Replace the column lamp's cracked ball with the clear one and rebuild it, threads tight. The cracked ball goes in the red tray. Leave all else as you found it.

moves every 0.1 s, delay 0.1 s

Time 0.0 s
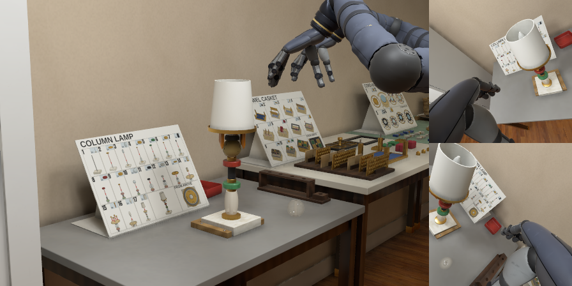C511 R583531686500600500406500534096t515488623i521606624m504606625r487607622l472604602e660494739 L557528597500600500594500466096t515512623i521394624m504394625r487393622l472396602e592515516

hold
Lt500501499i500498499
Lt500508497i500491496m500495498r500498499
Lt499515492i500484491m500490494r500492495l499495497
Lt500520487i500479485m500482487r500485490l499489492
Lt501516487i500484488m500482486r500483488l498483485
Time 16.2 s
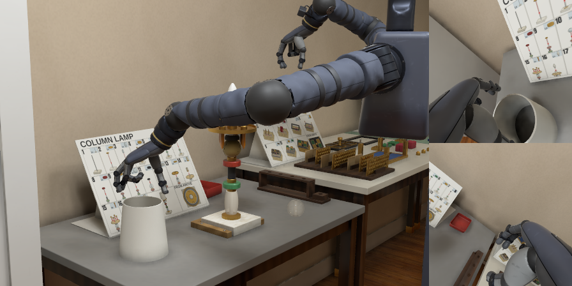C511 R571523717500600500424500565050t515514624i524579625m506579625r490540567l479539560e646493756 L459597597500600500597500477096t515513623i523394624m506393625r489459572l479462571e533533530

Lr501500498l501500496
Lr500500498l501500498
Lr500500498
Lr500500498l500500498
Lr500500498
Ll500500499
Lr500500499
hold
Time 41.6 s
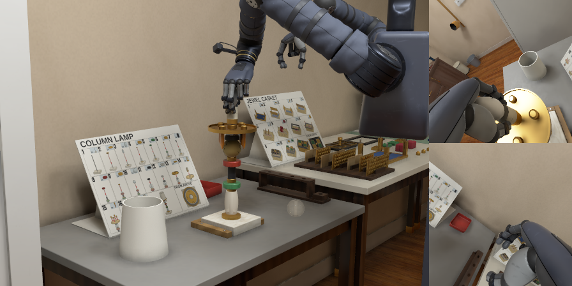C511 R571523717500600500424500565050t515514624i524579625m506579625r490540567l479539560e646493756 L519551649500600501540499591025t515473624i523432625m505434625r490457556l478458551e535472600

L499500501499514500500t500503500i500497500m500497500
L500500500500528500500
L500500500500542500500i500500499
L500500499500551500500i500501500e499492468
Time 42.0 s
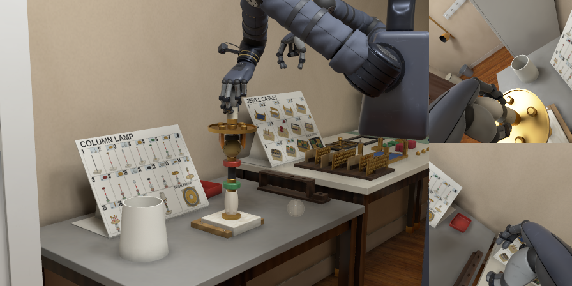C511 R571523717500600500424500565050t515514624i524579625m506579625r490540567l479539560e646493756 L519551650500600500559500581032t514476624i523429626m505430625r490457556l478458551e534471598

L500499499500555500500m500499500r500501501l500501501
L501499499500556500500t501501500r500501502l500500503
L501500500501556500500m501499500r500502506l500501504e493508446
L500500500501555500500i500499500m501499500r500501504l501503504
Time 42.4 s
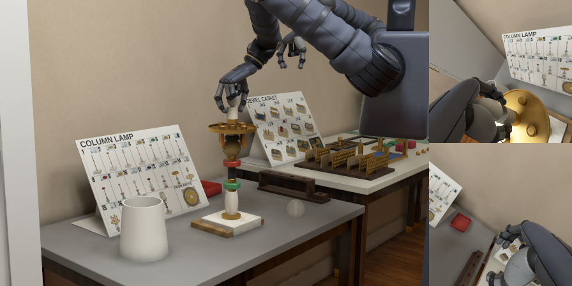C511 R571523717500600500424500565050t515514624i524579625m506579625r490540567l479539560e646493756 L519551650501600499600499505032t515477624i523429626m505430625r490458558l478458553e532470575

L500500499500554500500r501503504l501502504e495520444
L500500499500553500500r500502504l501501503
L500500500501549500500r500501503e499523457
L499500500501543500500r500500502l500500502
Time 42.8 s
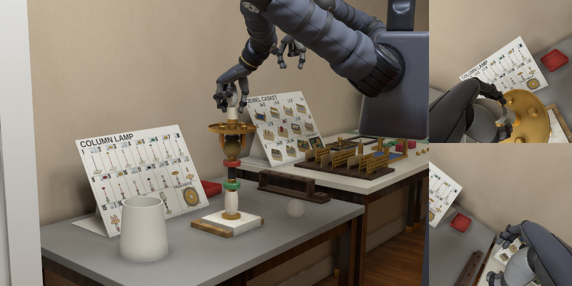C511 R571523717500600500424500565050t515514624i524579625m506579625r490540567l479539560e646493756 L519551650500600499580499440034t515477624i523429626m506429625r490461563l478461558e530477559

L499500500501539500500r500499502
L499500500500538499500r500499502e492531483
L499500500500537499500r500499502e487542488
L499501499500538500500e486543496
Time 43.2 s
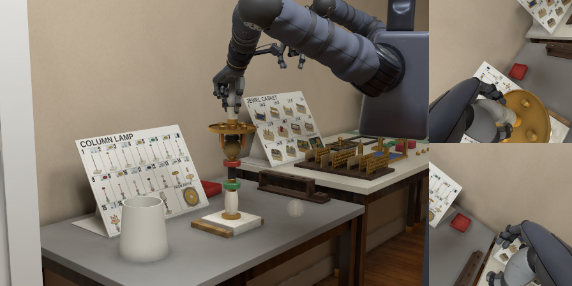C511 R571523717500600500424500565050t515514624i524579625m506579625r490540567l479539560e646493756 L519551650500600499525499403034t515477624i523429626m506429625r490460566l478461560e527492547

L499501499500540500500
L500500500500542500500r500500499
L500500501500545500500
L500501501500550500500e486514533
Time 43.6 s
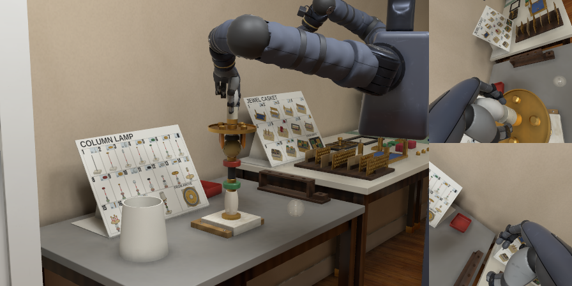C511 R571523717500600500424500565050t515514624i524579625m506579625r490540567l479539560e646493756 L519551649500600499475499403034t515477624i523428626m506429625r490460567l478461560e523501549

L500501500500555500500
L500500500500557500500e489507546
L500500500500557500500
L500500501500556500500e495500553
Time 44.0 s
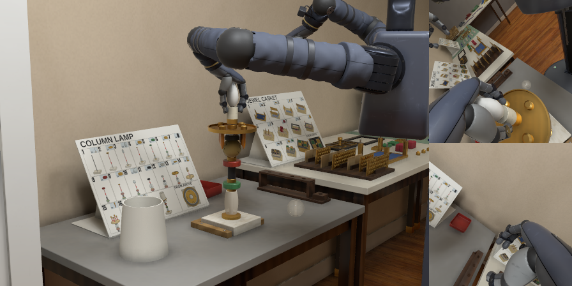C511 R571523717500600500424500565050t515514624i524579625m506579625r490540567l479539560e646493756 L519551650500600500409500458034t515477624i523428626m506429625r490460566l478461560e517508570

L501500500499556500500
L501500500499556501500e503491547
L500501500499553502500t500496500i500506500m500505500e507479541
L499500500499546502500e509475532
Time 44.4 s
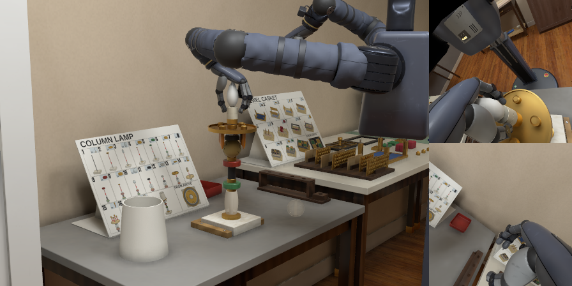C511 R571523717500600500424500565050t515514624i524579625m506579625r490540567l479539560e646493756 L519551650501600501407500537033t515477624i523429626m506429625r490460566l478461560e518504589

L500499499499533501500i500506500m500505500e508479521
L500499499499516501500t500502500i500501499m500505500
L499500500499498501500t499501500m500505500
L499500500500481501500t499497500i500503500m500501500
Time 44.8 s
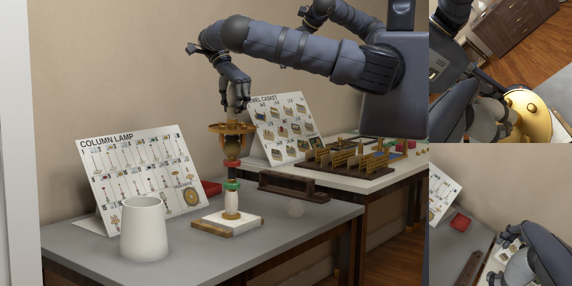C511 R571523717500600500424500565050t515514624i524579625m506579625r490540567l479539560e646493756 L519551650500600500428500570027t516476624i524433626m506434625r490460566l478461560e520499595

L499500500500466500500t500489498i499507499m500504498r500500498l501500498e497499481
L499500500500454500500t501481495i499511497m499508496r500500497
L499500500500447500500t502479494i498511497m499511496r500500497l501499497e497498461
L500500500500444500500t502479494i498512497m499512496r500500497
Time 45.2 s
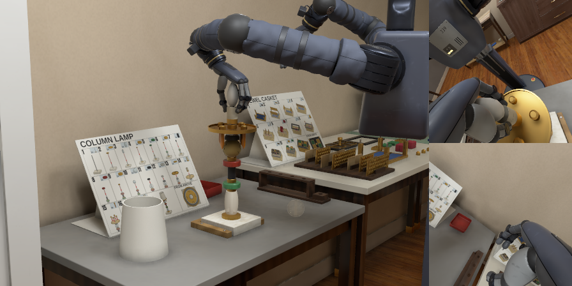C511 R571523717500600500424500565050t515514624i524579625m506579625r490540567l479539560e646493756 L519551650500600500405500532024t515474624i524435625m506435625r490460564l479461558e519499588

L500500500500443500500r500500497l501500498e503495449
L500500500501444500500m500511496r500500497l500500498
L500500500501444501500r500500497l500500498e511490450
L500500500500443501500e516483453
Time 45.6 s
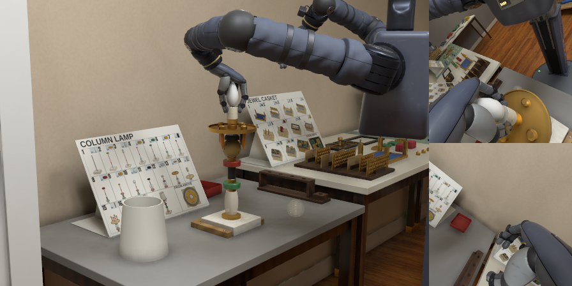C511 R571523717500600500424500565050t515514624i524579625m506579625r490540567l479539560e646493756 L519551650500600499412500453023t515474624i524436626m506436625r490460561l479460555e519497568

L500500500501445500500m500510496r500499497l500499498
L500500500501450500500e519475472
L500500500501454500500e522464486
L501500500500461500500t503479494r499499499l500499498
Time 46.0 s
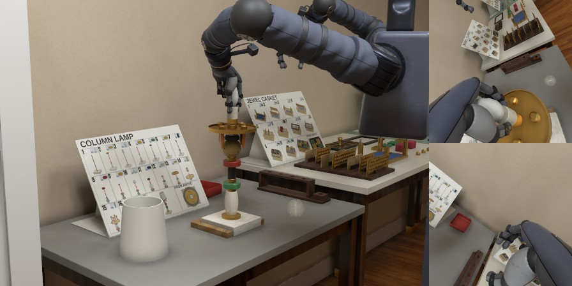C511 R571523717500600500424500565050t515514624i524579625m506579625r490540567l479539560e646493756 L519551650500600499472500404023t514474624i524436626m507436625r490459557l479459553e526489552

L501500500500468501500
L501500501500472501500e524454518
L501500500499473500500t504478494r500498499e526454524
L501500500499473500500e520467522
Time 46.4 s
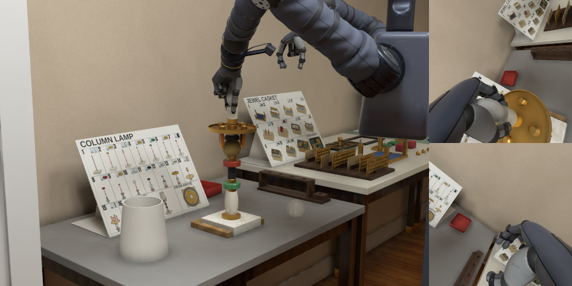C511 R571523717500600500424500565050t515514624i524579625m506579625r490540567l479539560e646493756 L519551650500600500522500403023t514474624i523436626m507436625r490458556l478458551e536471554

L501500500499472500500e513479518
L501500500500472500500e507488514
L501500500500472501500e500497512
L501500500499465501500e490506513
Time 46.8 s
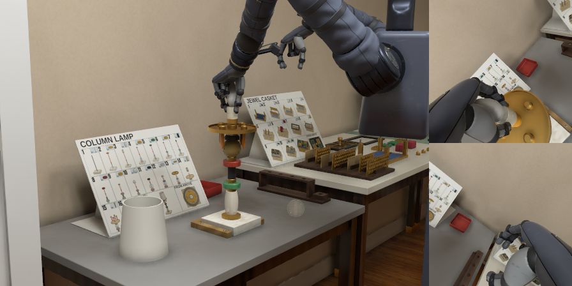C511 R571523717500600500424500565050t515514624i524579625m506579625r490540567l479539560e646493756 L519551650501600500559500419023t514474624i523436626m507435625r490457556l478458551e542461561

L501500501499454500500e481514522
L501500501499446500500t505479493e478517533
L501500501499444501500
L501500501499444500500
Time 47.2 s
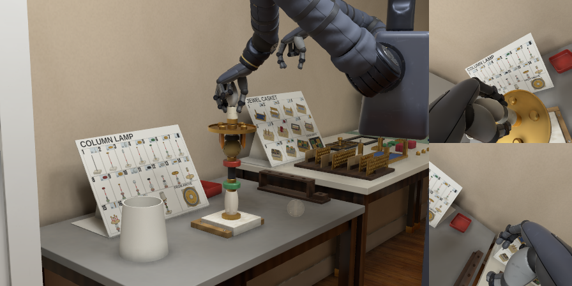C511 R570523717500600500424500565050t515514624i524579625m506579625r490540567l479539560e646493756 L519551649501600501598499479023t515474624i524436626m507435625r490457556l478458551e535466575

L502500502499444500500
L502500502499443500500
L501500502499443500500e496514541
L501500501499449499500
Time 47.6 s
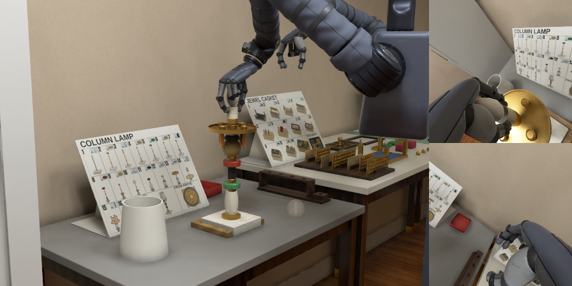C511 R571523717500600500424500565050t515514624i524579625m506579625r490540567l479539560e646493756 L519551649499600501582500558023t516473624i524435626m507435625r490457556l478458551e536467594

L501500501499458499500
L502499501499472499500i498512496
L502496501499487499500
L501496501
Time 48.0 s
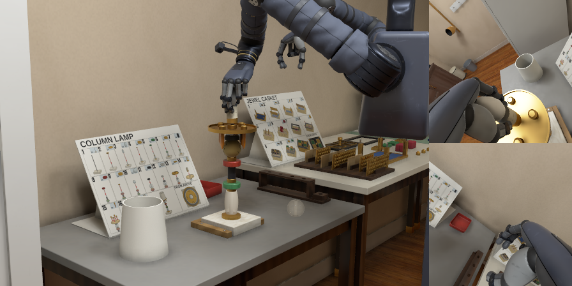C511 R571523717500600500424500565050t515514624i524579625m506579625r490540567l479539560e646493756 L519550649499600500541500591023t517473624i523435626m507435625r490457556l478458551e535471601

L501497501
Lt501480494i499513496m499509497
hold
Rt500502500i500499500
